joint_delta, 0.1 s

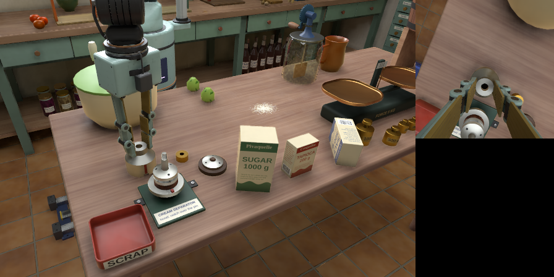R joints 20 43 101 -1 36 -38, 770 -275 86, -1 0 -100, -31 95 0, 39. Torso joints 149. Camera 1420 -435 555, -72 40 -57, 48 88 2

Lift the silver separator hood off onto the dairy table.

R500503502500495500516
